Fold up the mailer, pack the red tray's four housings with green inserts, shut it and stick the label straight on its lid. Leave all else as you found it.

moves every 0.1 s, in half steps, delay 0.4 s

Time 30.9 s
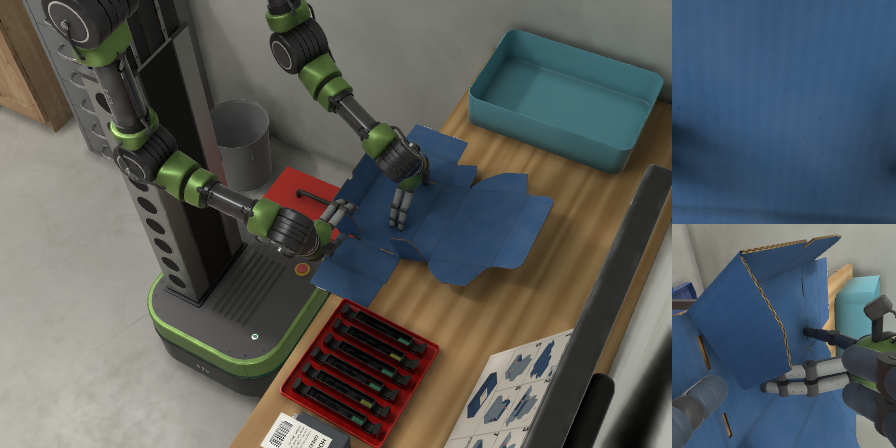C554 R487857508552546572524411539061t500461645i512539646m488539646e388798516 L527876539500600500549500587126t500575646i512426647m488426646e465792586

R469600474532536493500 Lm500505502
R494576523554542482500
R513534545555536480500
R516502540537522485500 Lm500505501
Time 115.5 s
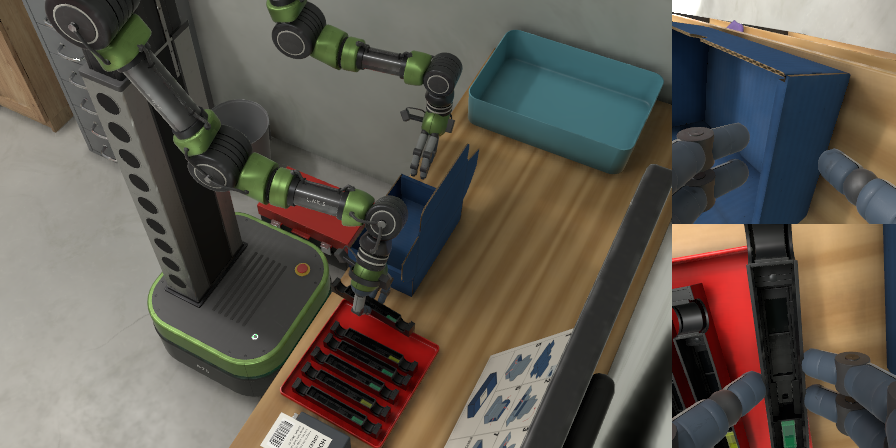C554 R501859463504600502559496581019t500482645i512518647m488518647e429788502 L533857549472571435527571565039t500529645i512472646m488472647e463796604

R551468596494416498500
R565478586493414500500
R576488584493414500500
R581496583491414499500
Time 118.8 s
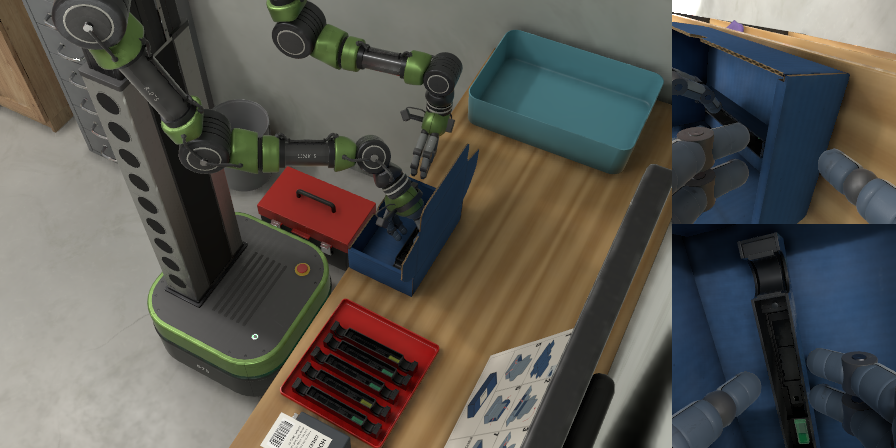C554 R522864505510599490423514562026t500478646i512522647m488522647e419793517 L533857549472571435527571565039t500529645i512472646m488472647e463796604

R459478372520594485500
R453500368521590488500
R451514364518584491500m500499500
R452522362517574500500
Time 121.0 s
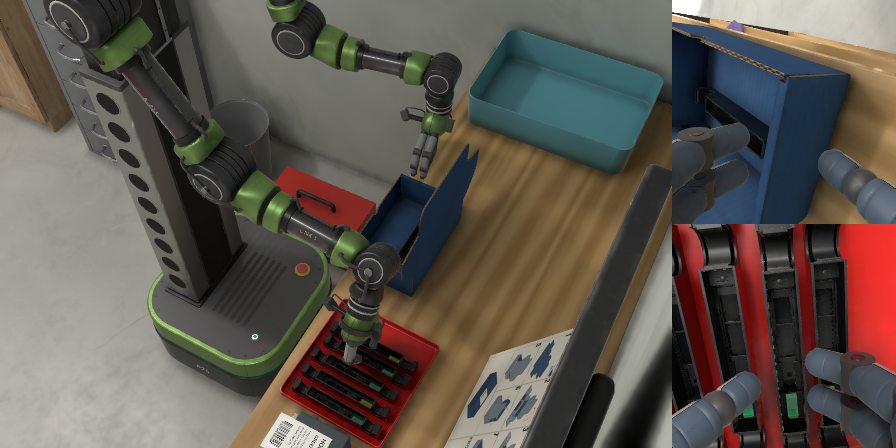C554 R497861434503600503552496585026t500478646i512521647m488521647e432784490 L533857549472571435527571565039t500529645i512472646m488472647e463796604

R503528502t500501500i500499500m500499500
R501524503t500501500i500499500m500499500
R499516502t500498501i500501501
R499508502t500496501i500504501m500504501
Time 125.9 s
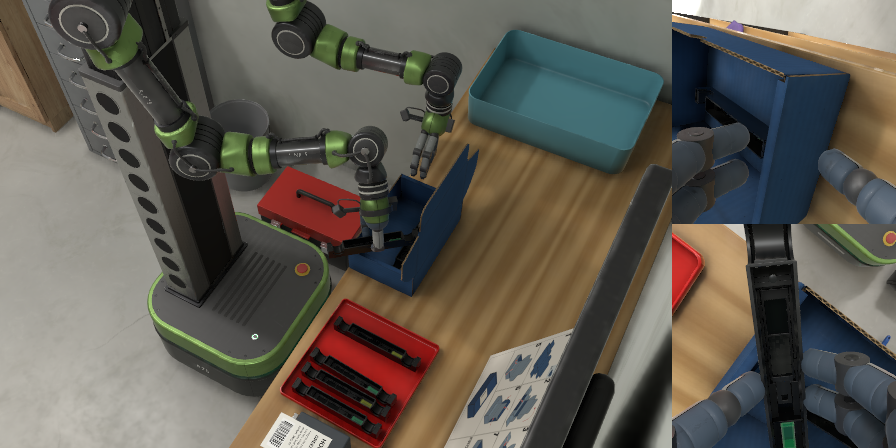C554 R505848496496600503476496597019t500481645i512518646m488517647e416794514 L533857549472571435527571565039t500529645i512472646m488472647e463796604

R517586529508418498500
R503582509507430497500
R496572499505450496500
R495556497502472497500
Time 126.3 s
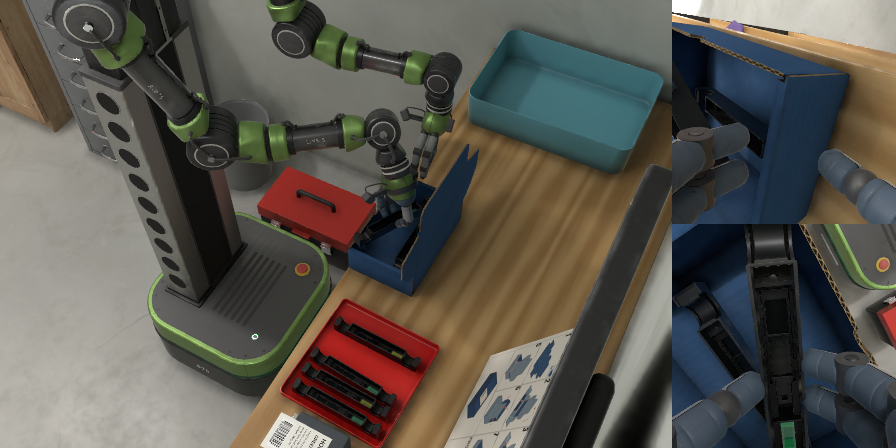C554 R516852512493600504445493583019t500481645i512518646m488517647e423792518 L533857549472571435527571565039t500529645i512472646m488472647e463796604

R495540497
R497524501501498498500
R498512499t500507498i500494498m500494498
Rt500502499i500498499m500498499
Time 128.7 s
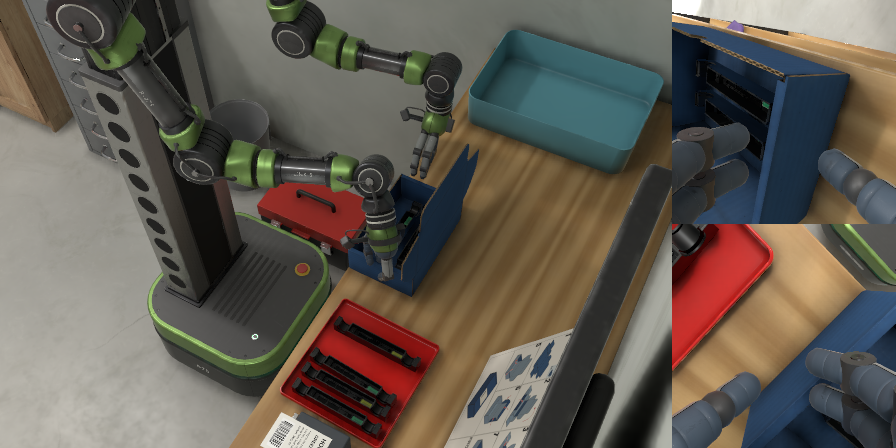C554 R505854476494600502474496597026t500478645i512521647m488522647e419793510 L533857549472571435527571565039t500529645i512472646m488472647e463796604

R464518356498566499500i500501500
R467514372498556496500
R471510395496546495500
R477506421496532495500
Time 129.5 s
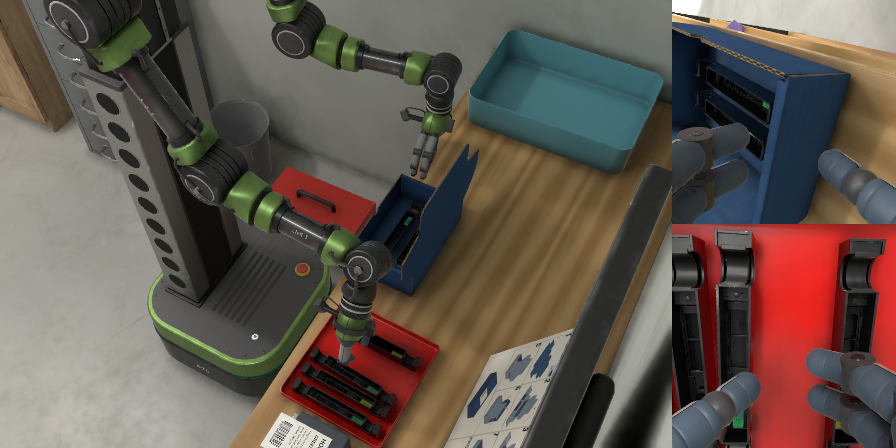C554 R493860433501600505545495589026t500478645i512521647m488521647e428787492 L533857549472571435527571565039t500529645i512472646m488472647e463796604

hold
hold
R500514500500504500500
R501528498500508500500
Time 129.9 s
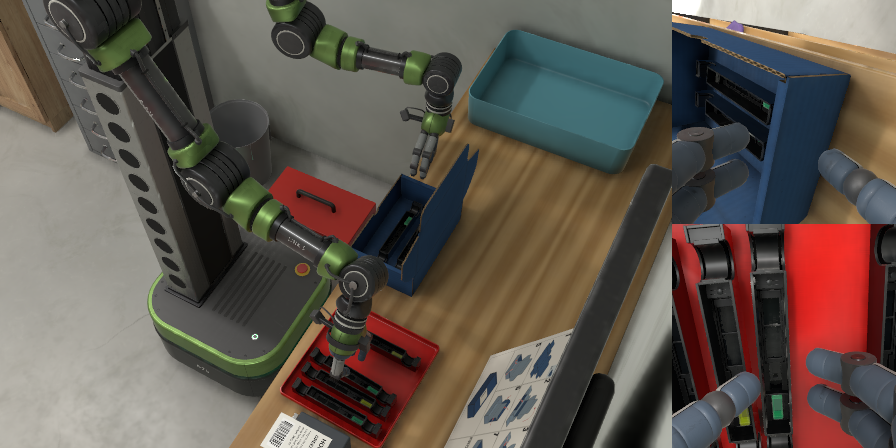C554 R491861427503600504552496585026t500478645i512521647m488521647e429785488 L533857549472571435527571565039t500529645i512472646m488472647e463796604

R502536497500508500500
R502534497500508500500
R500528500
R499522502
R501518506
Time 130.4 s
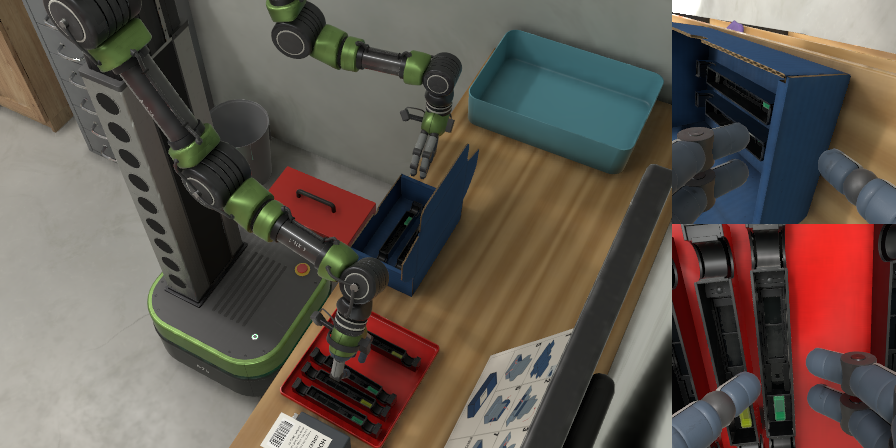C554 R492863427503600503553496585026t500478645i512521647m488521647e430784487 L533857549472571435527571565039t500529645i512472646m488472647e463796604

R502514508
R504512508
R503512507
hold
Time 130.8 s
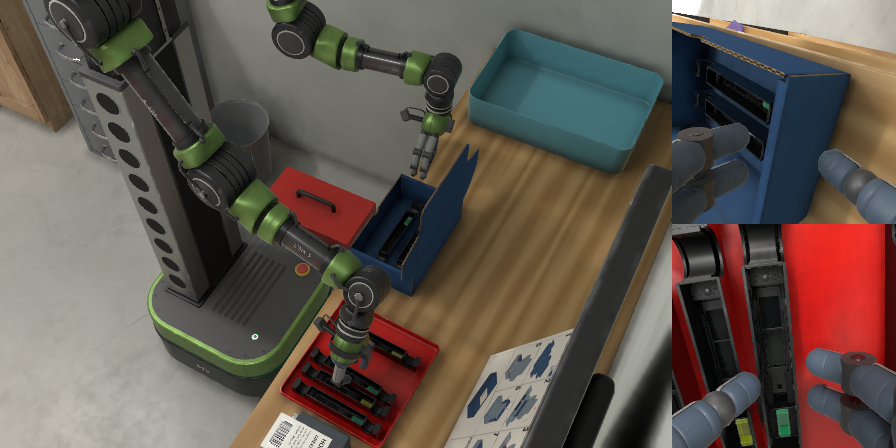C554 R492868426503600504556496583026t500478645i512521647m488521647e433782485 L533857549472571435527571565039t500529645i512472646m488472647e463796604

hold
hold
Rt500503500i500496500m500495500
Rt500504500i500495500
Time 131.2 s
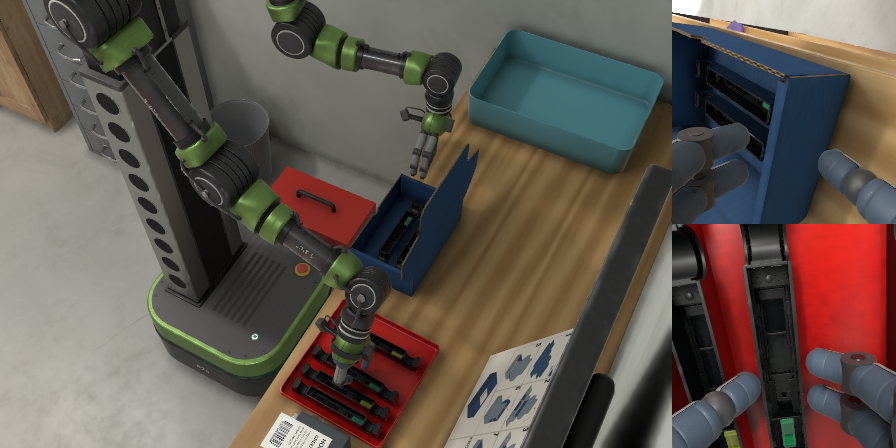C554 R493870427503600503556496583026t500478645i512521647m488521647e435780485 L533857549472571435527571565039t500529645i512472646m488472647e463796604

Rt500504500i500495500m500494500
Rt500499500i500495500m500499499
Rt500502499i500498499m500497499
Rt500506498i500496498m500494498
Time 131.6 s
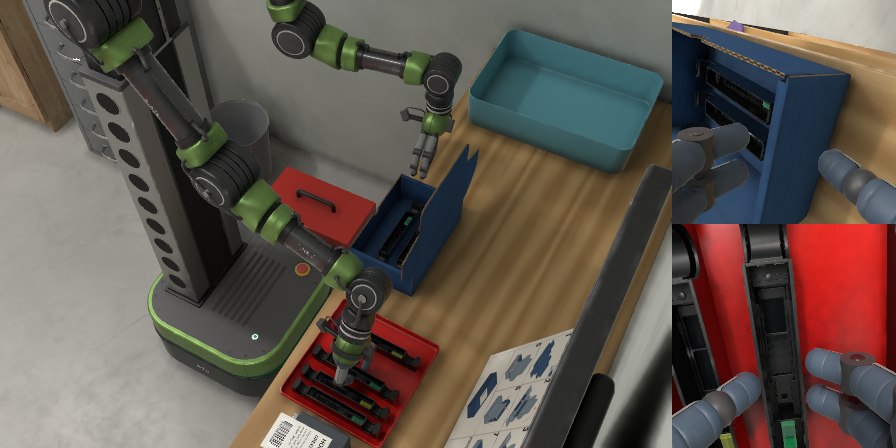C554 R493871428503600503556496583023t500479645i512520647m488519647e435780485 L533857549472571435527571565039t500529645i512472646m488472647e463796604

Rt500511496i500495497m500492497
Ri500494498
hold
R498490503
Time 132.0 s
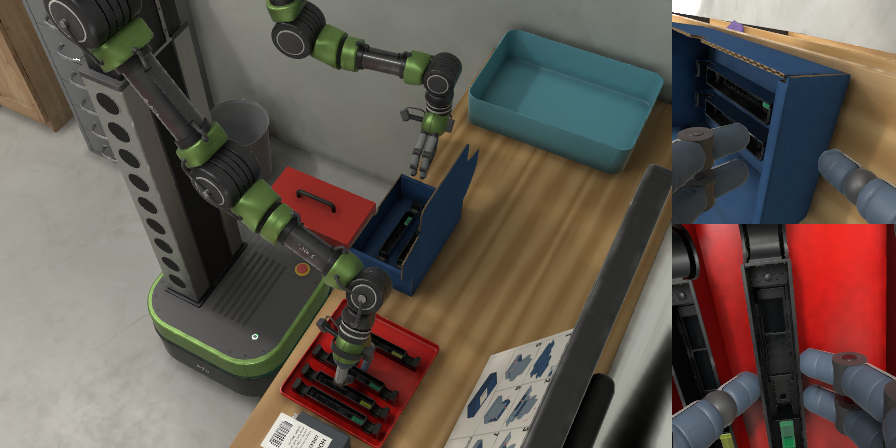C554 R493871428503600503556496583022t500478646i512517647m488517647e435780485 L533857549472571435527571565039t500529645i512472646m488472647e463796604

R498482503i500493498
R499462502
R497448501
R497452501
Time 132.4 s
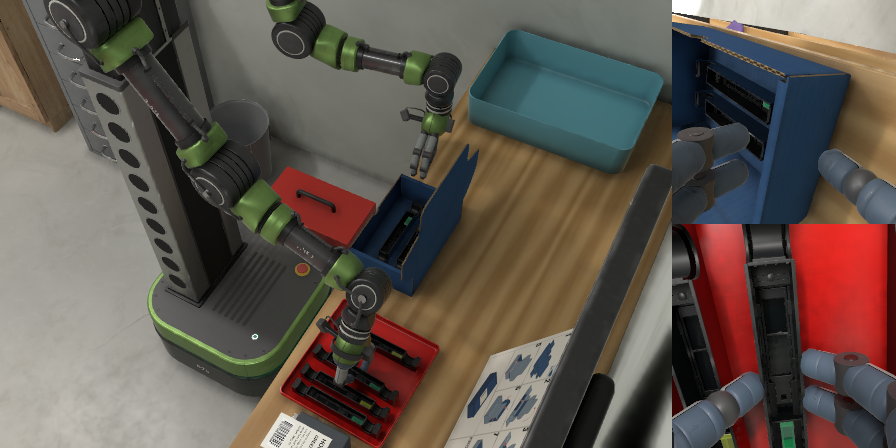C554 R493871428503600503556496583019t500481645i512517646m488517647e435780485 L533857549472571435527571565039t500529645i512472646m488472647e463796604

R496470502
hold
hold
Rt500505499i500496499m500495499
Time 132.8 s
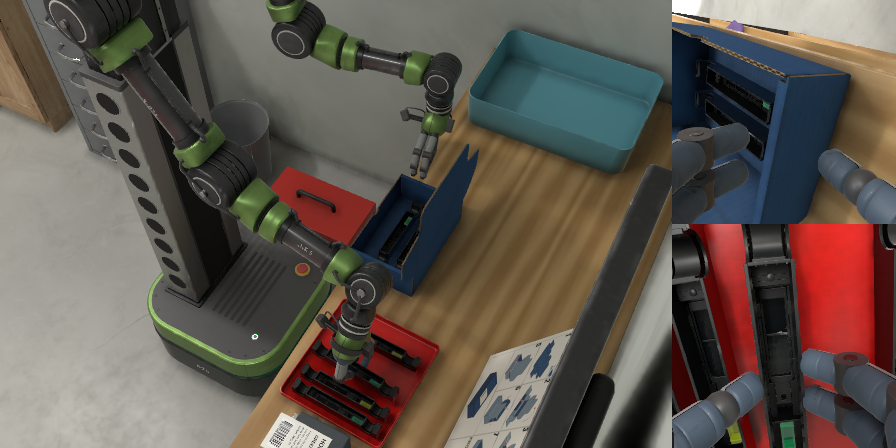C554 R493867428503600503556496583019t500481645i512517646m488517647e433782486 L533857549472571435527571565039t500529645i512472646m488472647e463796604

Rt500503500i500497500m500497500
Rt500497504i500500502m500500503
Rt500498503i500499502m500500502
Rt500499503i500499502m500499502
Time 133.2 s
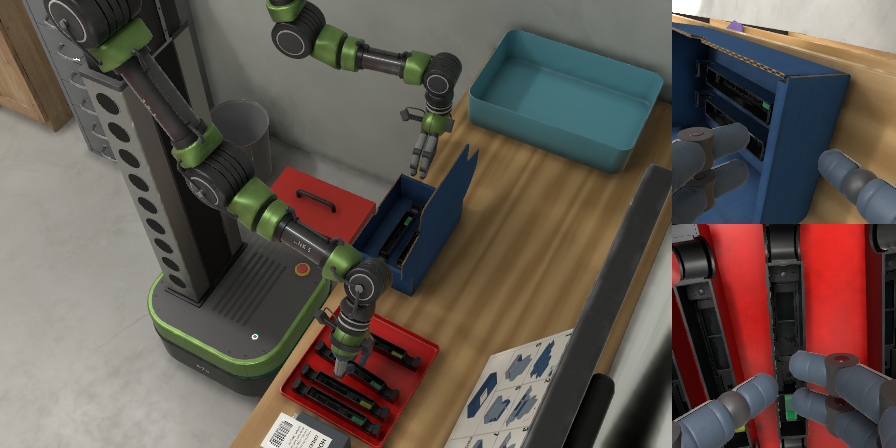C554 R493863428503600503556496583005t500489642i512511645m488510644e432783487 L533857549472571435527571565039t500529645i512472646m488472647e463796604

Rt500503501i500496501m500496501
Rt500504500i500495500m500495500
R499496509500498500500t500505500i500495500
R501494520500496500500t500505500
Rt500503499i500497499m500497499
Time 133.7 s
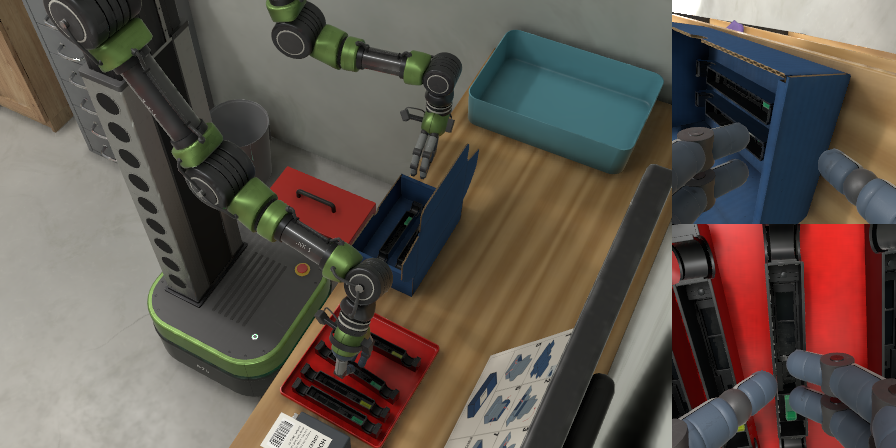C554 R493863428503600503556496583005t500487645i512510647m488510646e432783487 L533857549472571435527571565039t500529645i512472646m488472647e463796604

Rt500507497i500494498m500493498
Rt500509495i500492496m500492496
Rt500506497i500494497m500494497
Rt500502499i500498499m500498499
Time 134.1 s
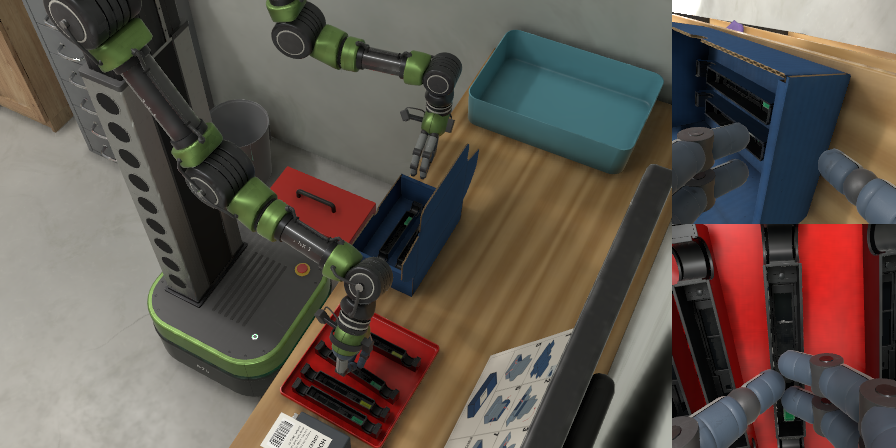C554 R493863429502600504556496583000t500492645i512505647m488505647e431783487 L533857549472571435527571565039t500529645i512472646m488472647e463796604

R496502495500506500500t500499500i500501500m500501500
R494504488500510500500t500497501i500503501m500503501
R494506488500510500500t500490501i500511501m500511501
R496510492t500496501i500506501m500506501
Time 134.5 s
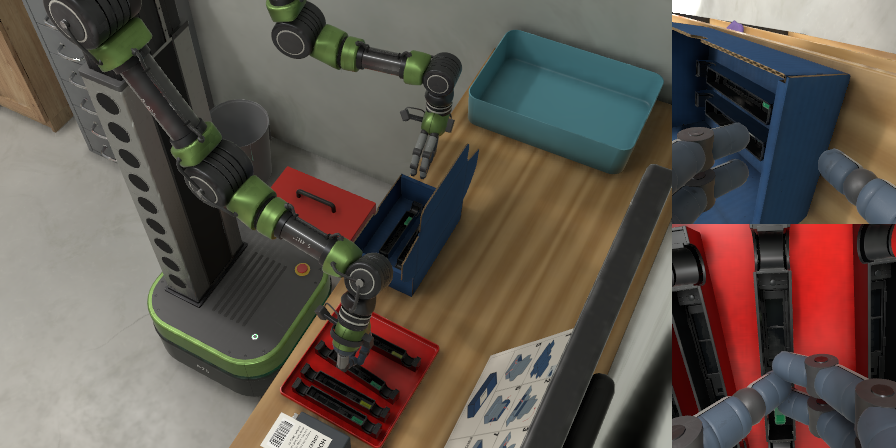C554 R493863430502600504555496584000t500495644i512503646m488502646e431784488 L533857549472571435527571565039t500529645i512472646m488472647e463796604

R497512498t500489500i500512500m500512500
R498512499t500498500i500503500m500504500
R500514500t500490500i500510500m500510500
R499516502
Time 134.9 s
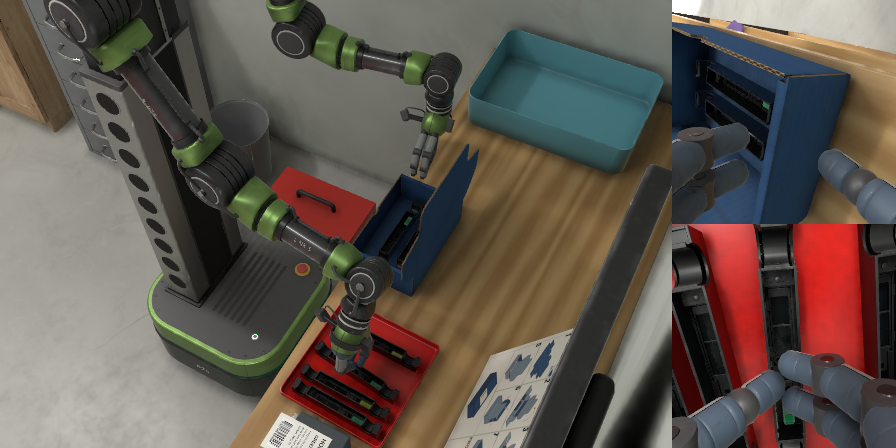C554 R493864429503600503558496581001t500489645i512508647m488508647e432783487 L533857549472571435527571565039t500529645i512472646m488472647e463796604

R499518502
R496520502
R497522501
R497522501
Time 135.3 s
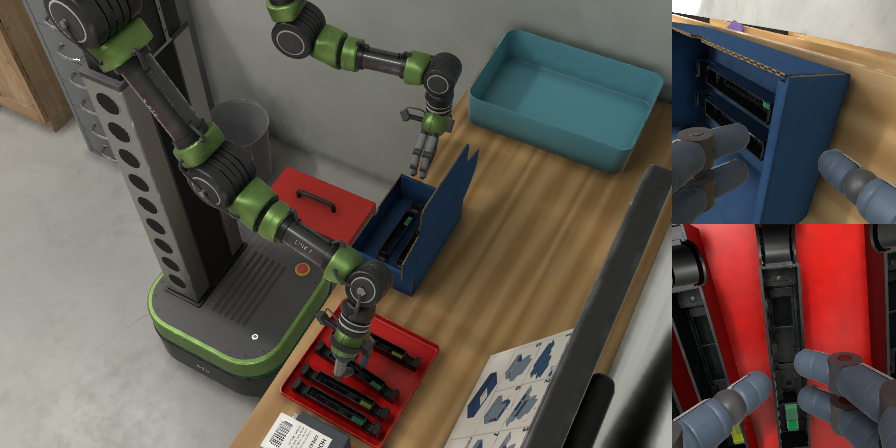C554 R493866428503600503559496581017t500482645i512516647m488516647e433782486 L533857549472571435527571565039t500529645i512472646m488472647e463796604

R499516502
hold
hold
Rt500503500i500496500m500496500
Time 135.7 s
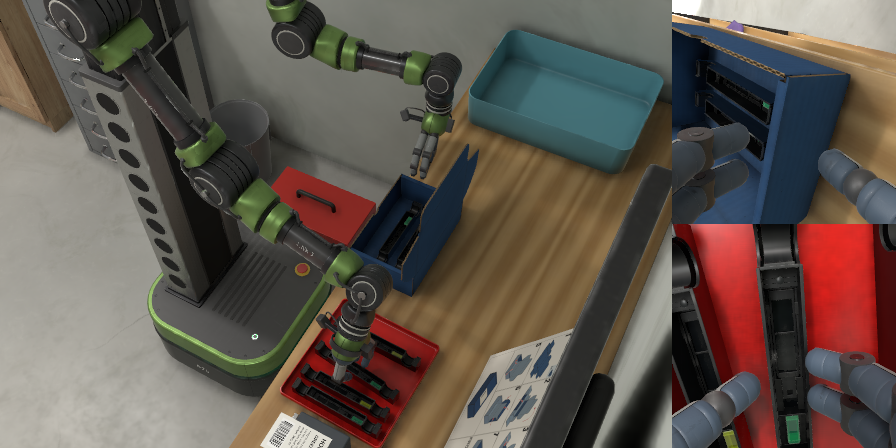C554 R493869428502600504559496581026t500478645i512521647m488521647e434781485 L533857549472571435527571565039t500529645i512472646m488472647e463796604

Rt500505500i500494500m500494500
hold
Rt500501500i500498500m500499500
Rt500504498i500496498m500497498
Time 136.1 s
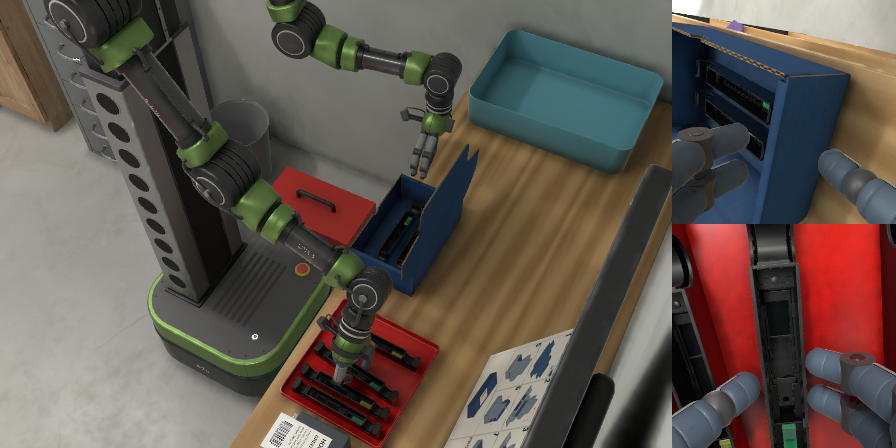C554 R493871428503600503559496581026t500478645i512521647m488521647e435780485 L533857549472571435527571565039t500529645i512472646m488472647e463796604

Rt500508497i500494497m500494497
R497498501t500510496i500492497m500492497
R497492501
R497484501
R497464501
R499448502
R499450502
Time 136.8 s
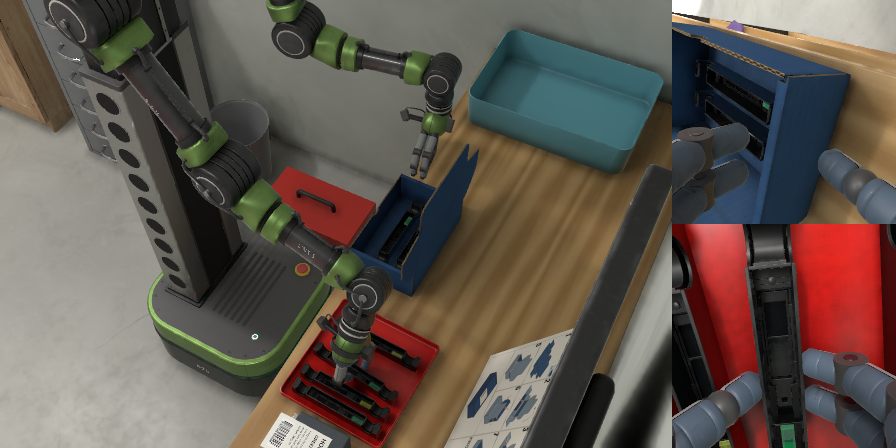C554 R493871428502600504559496581020t500480645i512517647m488517646e435780485 L533857549472571435527571565039t500529645i512472646m488472647e463796604

hold
hold
hold
hold
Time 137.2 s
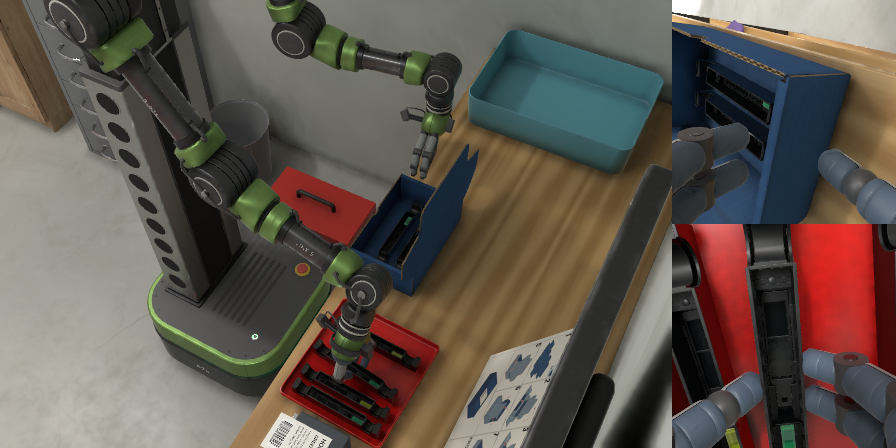C554 R493867428503600503559496581019t500481645i512517647m488517646e433782486 L533857549472571435527571565039t500529645i512472646m488472647e463796604

R498488545498480499500
R493478590497458498500
R487468627495438497500
R481462640493426495500
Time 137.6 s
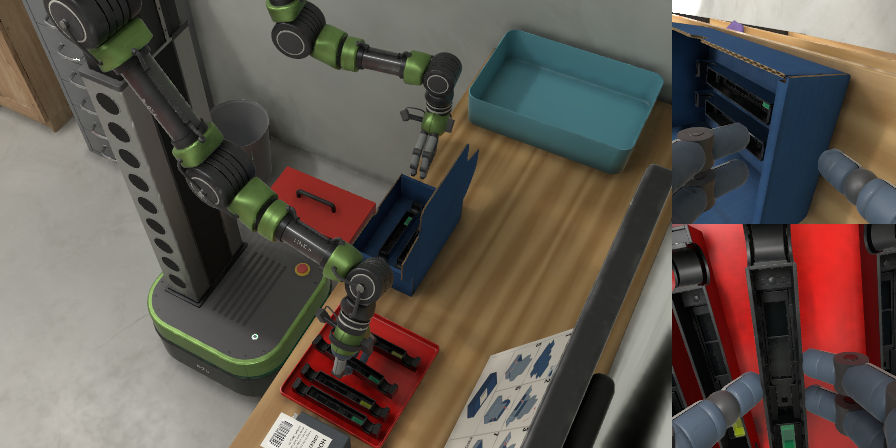C554 R493864428502600503559496581019t500481645i512517647m488517646e432783487 L533857549472571435527571565039t500529645i512472646m488472647e463796604

R479460639493420495500
R482460636493418495500
R494456632493418495500
R509452631493420495500
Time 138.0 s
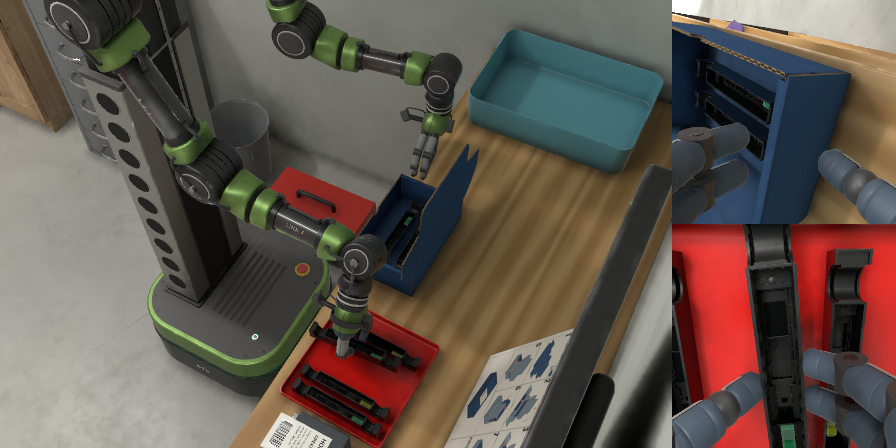C554 R493860441503600502540497592019t500481645i512517647m488517646e425789495 L533857549472571435527571565039t500529645i512472646m488472647e463796604

R536456627493426495500
R560462624495432497500
R578474622494436498500
R588482619494436498500
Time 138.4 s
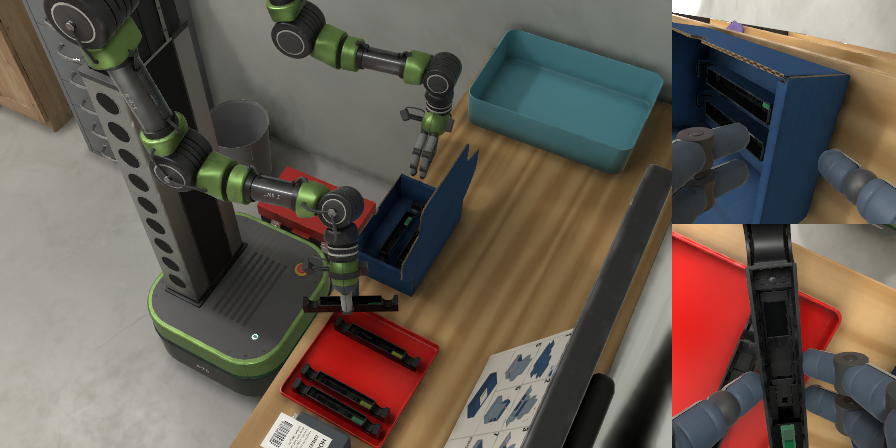C554 R491854463505600500497500600019t500481645i512517647m488517646e408796508 L533857549472571435527571565039t500529645i512472646m488472647e463796604

R589490620493438500500
R589492620494438498500
R589498625493438500500
R587508621491436499500
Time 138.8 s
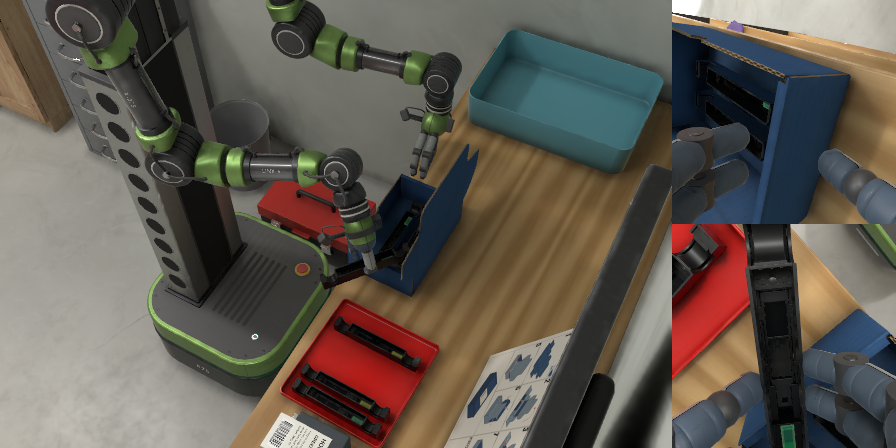C554 R501848482506600498460504592019t500481645i512517647m488517646e404797513 L533857549472571435527571565039t500529645i512472646m488472647e463796604

R573538594494442498500
R556568563495452497500
R534578528497468498500
R520570506498480499500
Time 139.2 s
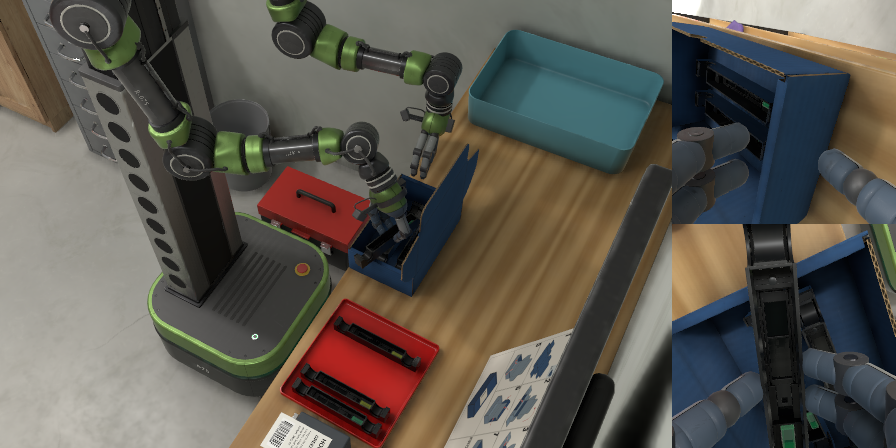C554 R515848500507600496432508573019t500481645i512517647m488517646e412796515 L533857549472571435527571565039t500529645i512472646m488472647e463796604

R507554497
R501540496
R497524498501500498500
Rt500506498i500494498m500494498
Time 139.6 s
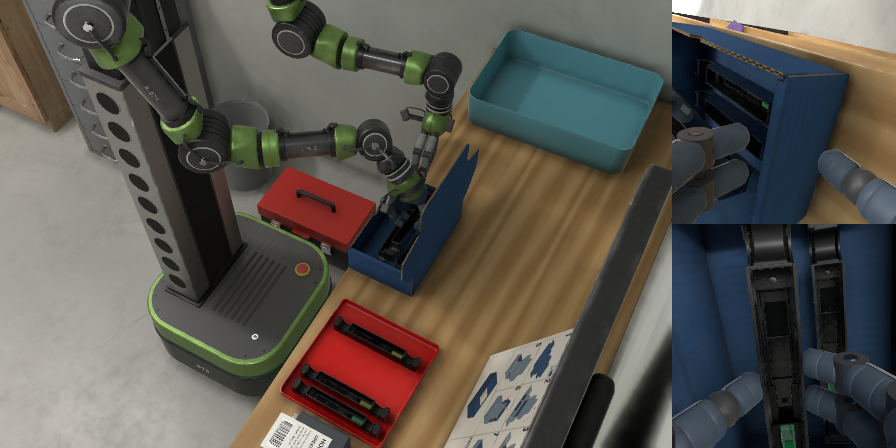C554 R525857511508599494416510553019t500481645i512517647m488517646e419793517 L533857549472571435527571565039t500529645i512472646m488472647e463796604

Rt500502499i500498499m500498499
Rt500499500i500501500m500501500
Rt500498500i500502500m500502500
Ri500502500m500502500
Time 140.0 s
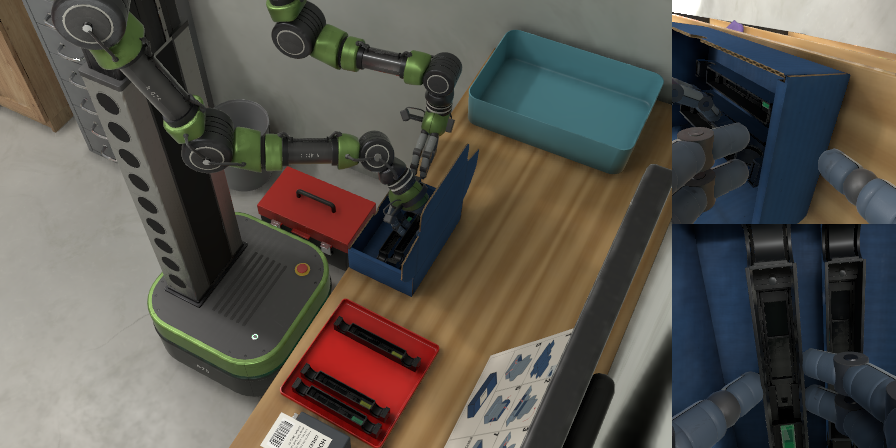C554 R526864510509599495414510551019t500481645i512517647m488517646e421793517 L533857549472571435527571565039t500529645i512472646m488472647e463796604

Rt500499500
R498496499i500502500m500502500
R498486499i500502500
R492472494500504500500
